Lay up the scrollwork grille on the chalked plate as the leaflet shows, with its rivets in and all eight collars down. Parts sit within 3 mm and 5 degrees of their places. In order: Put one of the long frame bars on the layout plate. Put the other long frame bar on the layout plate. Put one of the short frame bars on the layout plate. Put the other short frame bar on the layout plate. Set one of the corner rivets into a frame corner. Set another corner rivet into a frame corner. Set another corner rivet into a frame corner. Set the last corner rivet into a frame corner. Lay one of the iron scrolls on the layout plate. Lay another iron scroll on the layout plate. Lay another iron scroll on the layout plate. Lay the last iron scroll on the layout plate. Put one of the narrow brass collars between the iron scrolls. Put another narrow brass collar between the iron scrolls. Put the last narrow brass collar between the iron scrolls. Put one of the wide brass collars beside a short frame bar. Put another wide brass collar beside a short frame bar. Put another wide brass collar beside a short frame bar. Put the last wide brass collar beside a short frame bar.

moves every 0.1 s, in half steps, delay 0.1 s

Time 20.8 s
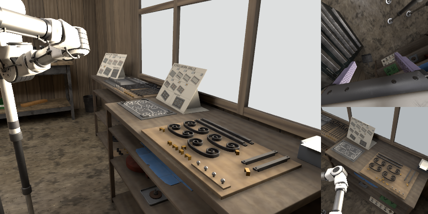C516 R397542372500600500485500599110e425502456

hold
B502499501
B508495504
B516489509
B525483514
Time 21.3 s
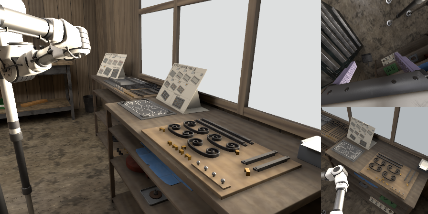C516 R399542372501600500484500599110e426502456

B533478518
B539474521
B545470525
B550466528
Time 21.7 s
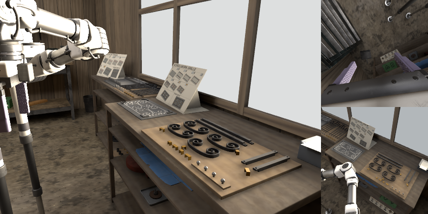C516 R422542371501600500479500598110e442502456

B555464530
B558463531
B559462532
B559461532
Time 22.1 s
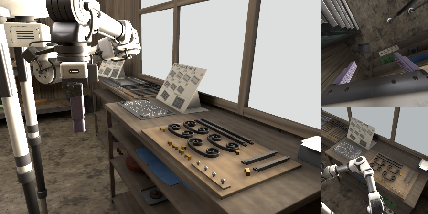C516 R457542372500600500470500595110e469502459

B559461532
B557463531
B554465530
B549468527
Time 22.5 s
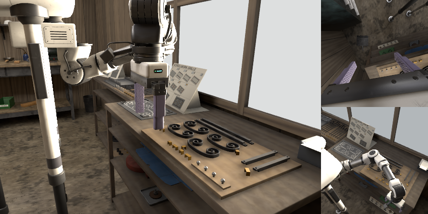C516 R494542376500600501461500592110e498502464

B544471524
B538475521
B531479518
B523484513
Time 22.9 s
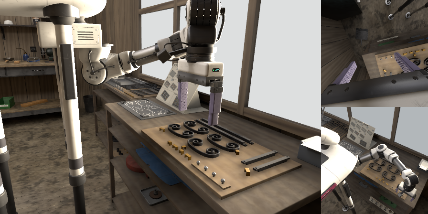C516 R521542382500600501455500589110e520502471

B515489508
B507495504
hold
hold
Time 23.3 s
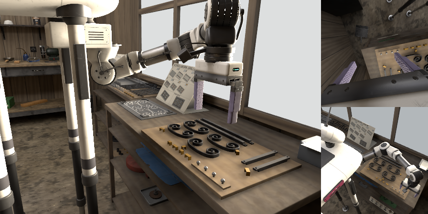C516 R530542384500600501453500588110e528502473

hold
hold
R503502510500500500460
R504504525500498500460
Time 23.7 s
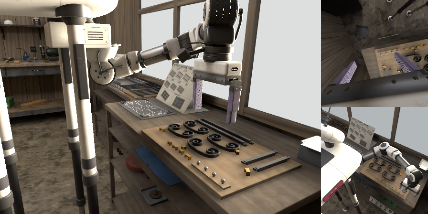C516 R529542384500600501453500588110e528502473

R510510546500492500460
R517514568500486500460
R521518588500476500460
R522518604500468500466
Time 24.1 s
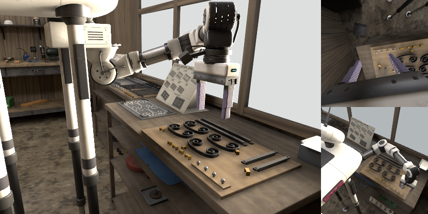C516 R532544396501600500447500585072e529503483

R523520610500464500500
R525520609500462500500
R525522609503462501500
R524522612503464501500
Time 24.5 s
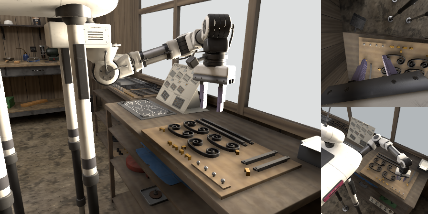C516 R537549418501600500426501568045e528504505

R523522610500464500500
R525520609500464500500
R525520609501464502500
R525520609503462501500
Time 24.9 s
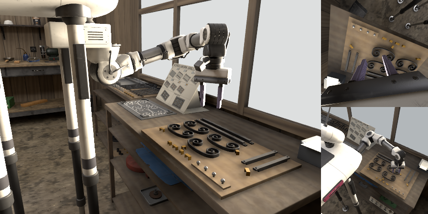C516 R542553442501600501411500546045e521506527

R523522610502462499500
R522522608500464500500
R522520608500464500500
R525520609502464499500e445522564
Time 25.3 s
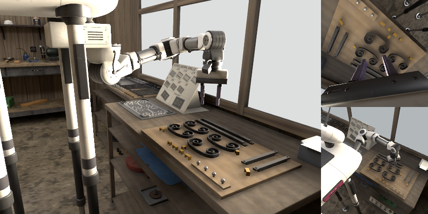C516 R547558465500600501402500520045e510509544

R525520609502464499500e444520558
R524522607500464500500
R524522607500462500500
R524522607501462502500
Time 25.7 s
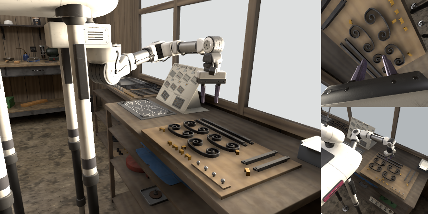C516 R552562487500600501400501493045e498513557

R525522606502464499500
R524526603502464499500
R521538593500466500500
R518550579500470500500
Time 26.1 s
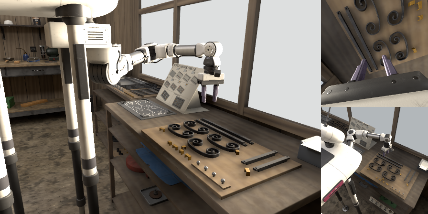C516 R557567509500600502406500467045e487515565

R511556553500478500500
R506554529502488499500
R501540511
R499524503
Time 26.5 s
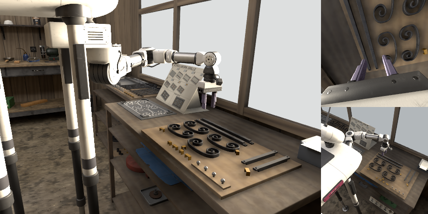C516 R559579519500600502411500455045e483521568

R498512501500500500500
R498506501
hold
hold
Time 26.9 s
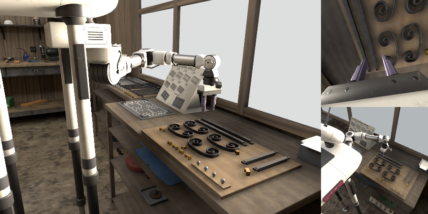C516 R559581520500600502411500454045e482522568

hold
R519518484500498500479
R536538470502498499500
R539554458
R530556453
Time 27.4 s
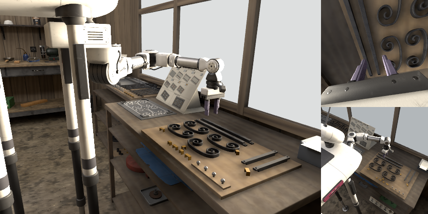C516 R563586515500600502411501454045e487524566

R523554457499500498500
R519548463
R513542477
R507534487
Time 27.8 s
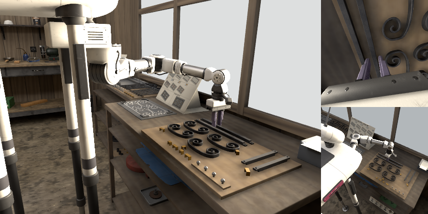C516 R568597507500600502411501454024e495530561

R503526496
R501520497
R500512500
R500508500
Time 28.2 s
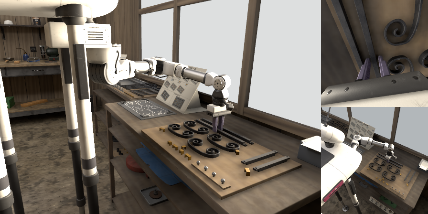C516 R569603506500600502411501454024e497533560

hold
hold
hold
R498500501500500500476
hold
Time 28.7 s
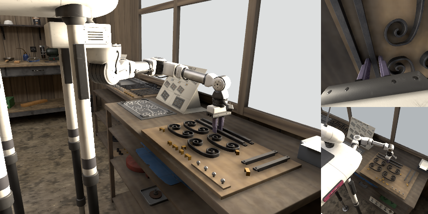C516 R569603506500600502411501454024e497533560

hold
hold
hold
R500500500
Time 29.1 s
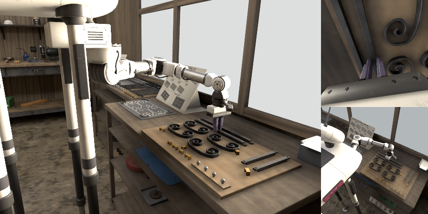C516 R568603506500600502411501454014e496533560

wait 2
R500490500
R500480500
R497460504
R493448513
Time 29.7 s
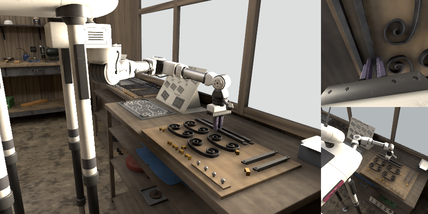C516 R568601506500600502411501454014e496533560

R478448536e464484525
R461460560e442488536
R449476580
R445490589
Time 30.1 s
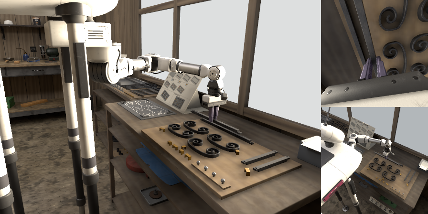C516 R563592515501600502411501454014e489529565

R443494590
R441496591501498502500
R441496591
R444496592
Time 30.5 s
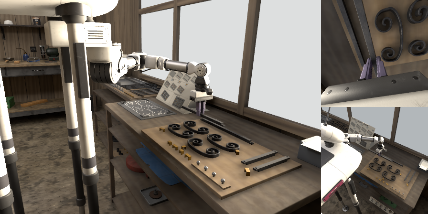C516 R550592535500600502412501453014e471527573

R444496592
R442496593
R441496591e417506509
R443496590e421506504
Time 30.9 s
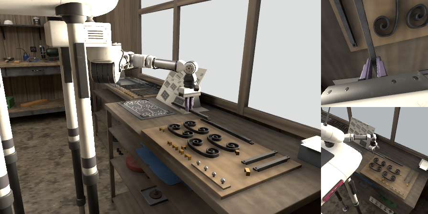C516 R538591554500600502412501453014e453526577

R443496590e428502501
R444494592e434498498
R444494592e439492495
R441498591
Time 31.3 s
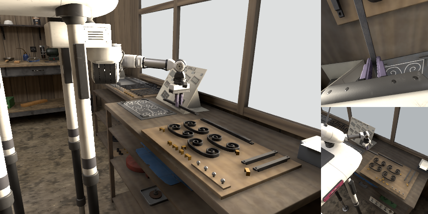C516 R526591573500600502412501453014e437527577

R442496593501498502500
R444494592
R444496592
R442496593
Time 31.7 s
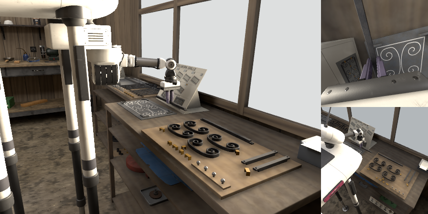C516 R514591592499600502412500453014e426527576

R441496591
R443498590
R446504584
R453510576
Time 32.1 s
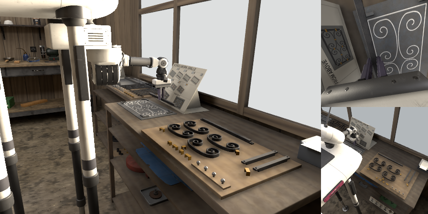C516 R502591612499600501412500453014e420527574

R464520557
R477524539
R489522519
R496516506
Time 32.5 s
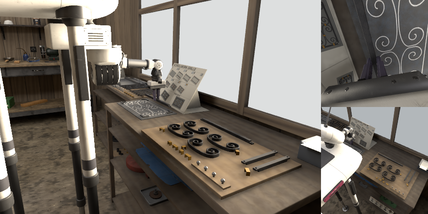C516 R495596623499600501412500453014e419529574

R500508500
R500502500
hold
hold
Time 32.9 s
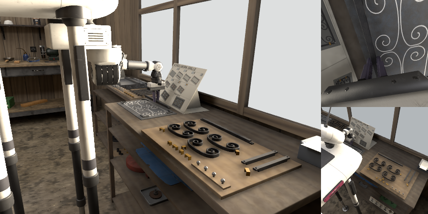C516 R495598623499600501412500453014e419531574

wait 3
R500506491496498500500
R499516485493498499500
R499520489
R498514496
